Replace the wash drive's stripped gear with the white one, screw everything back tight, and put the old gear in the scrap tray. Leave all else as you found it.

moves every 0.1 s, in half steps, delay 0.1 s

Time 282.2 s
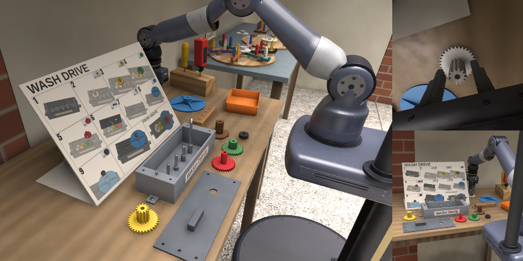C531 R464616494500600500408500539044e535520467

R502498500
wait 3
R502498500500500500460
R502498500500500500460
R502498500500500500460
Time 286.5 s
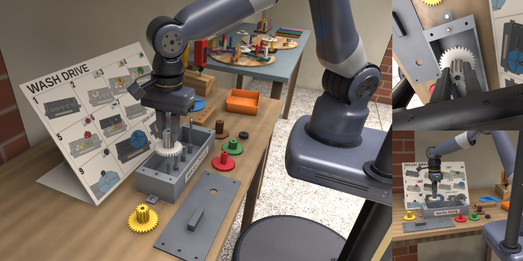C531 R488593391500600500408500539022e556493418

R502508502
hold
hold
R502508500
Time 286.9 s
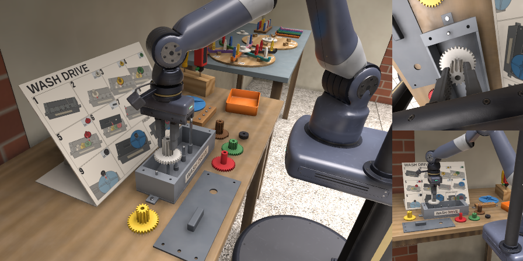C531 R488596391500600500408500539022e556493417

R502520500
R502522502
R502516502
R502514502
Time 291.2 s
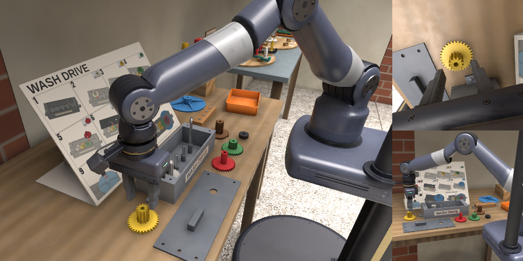C531 R478609357501600500408500539044e543515398

hold
hold
hold
R502520502500500502500
R502538502
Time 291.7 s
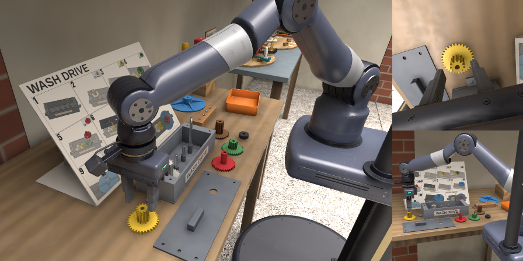C531 R478609357500600500408500539044e543515398

R504540502
R502528502
R502514500
hold
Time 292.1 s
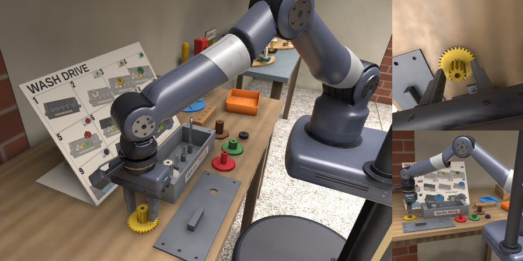C531 R478617357500600500408500539044e542518397

hold
hold
R502498502500500500460
R502498502500500500460
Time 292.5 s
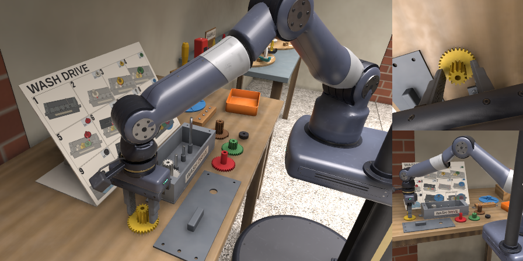C531 R478618357500600500408500539038e542518397

R500498502500500500462
hold
hold
hold
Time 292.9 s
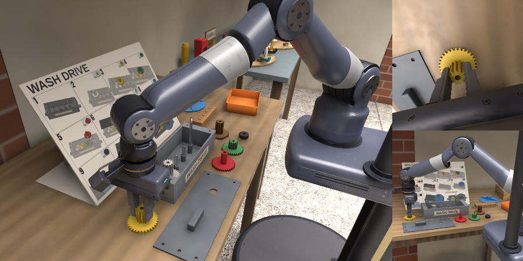C531 R478618357500600500408500539022e542518397

R502488500
R502468500
R504446504
R505428512
R509422524
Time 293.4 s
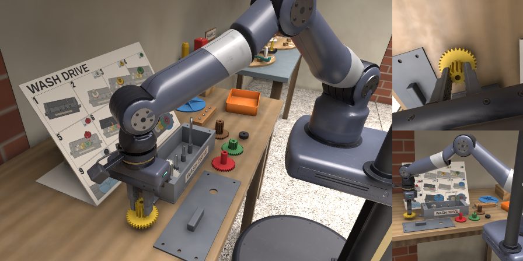C531 R478609358500600500408500539022e544513399

R514424539
R521434559
R528448578
R533462596
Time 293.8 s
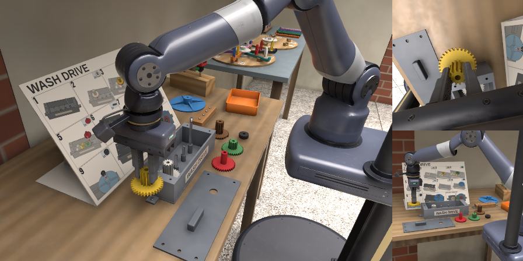C531 R482594368499600500408500539022e551501407

R537478606
R537490606
R533498596
R528508578
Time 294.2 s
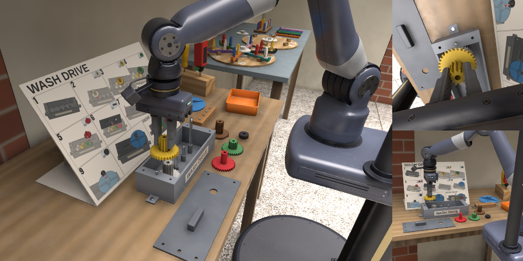C531 R489590390499600500408500539022e559491419

R521522555
R512530535
R507530518
R504522508
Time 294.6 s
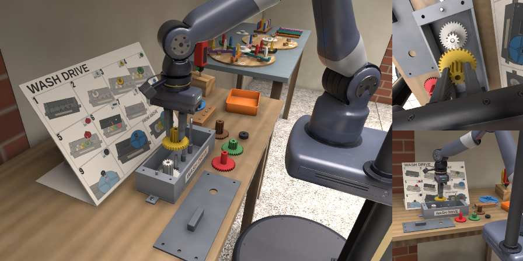C531 R492596401500600500408500539022e559490422

hold
hold
hold
hold
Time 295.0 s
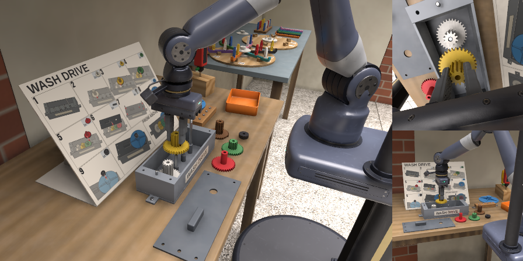C531 R493598401500600500408500539022e559490422

R502510502
R504520502
R504522502
R502518502
R502514502
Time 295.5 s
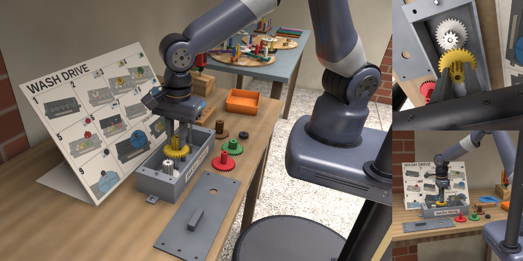C531 R493602401500600500408500539022e557492422

R502512502
R502510500
R502510500
hold
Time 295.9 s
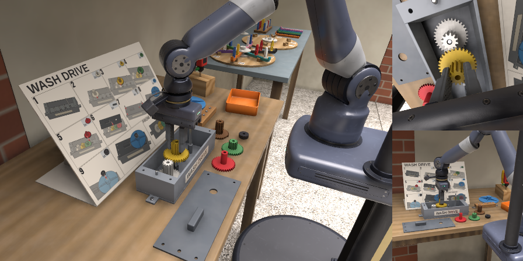C531 R493605401500600500408500539022e555493421

hold
R502498502
hold
R502502502
R502516502
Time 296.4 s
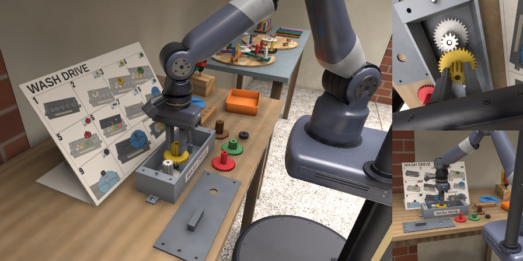C531 R493606401500600500408500539022e555493421

R502532500
R502534502
R502526502
R502514502
